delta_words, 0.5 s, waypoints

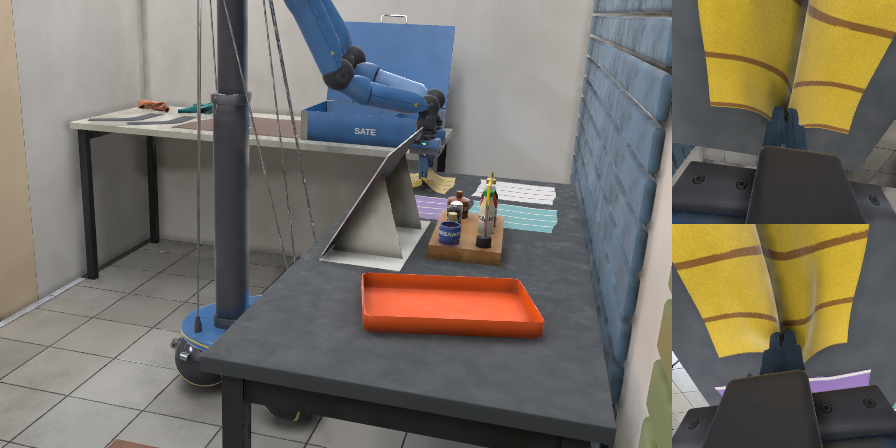R 305 519 2292, 0 100 0, 97 0 -25, 2. L 350 518 2473, 0 100 0, -97 0 25, 3. Base. Camera 568, 1 29 96, 100 -4 0

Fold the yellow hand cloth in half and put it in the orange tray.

R up 35 near 1 tipaway 0 close 2 L up 33 away 1 tipaway 0 close 3 B500500500
